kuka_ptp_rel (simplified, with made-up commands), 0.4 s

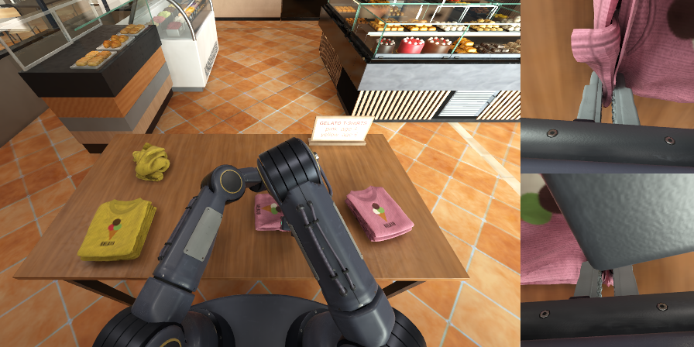R joints -41 69 -41 123 -25 -29 51, 457 -122 828, 48 9 -87, 0 -100 -10, 10. L joints -19 91 32 47 -70 65 -119, 585 -126 826, 20 8 -98, -1 100 8, 8. Torso joints 581. Base. Head 0 49. Camera 52 -1 1592, 66 0 -75, 0 -100 0

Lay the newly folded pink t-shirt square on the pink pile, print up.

R: PTP_REL {A1 -5.03, A2 -5.23, A3 -0.61, A4 1.06, A5 0.23, A6 7.22, A7 -0.01}
R: GRIP(5.6)
L: PTP_REL {A1 2.29, A2 -5.75, A3 0.85, A4 6.35, A5 1.19, A6 -0.65, A7 0.74}
L: GRIP(4.7)
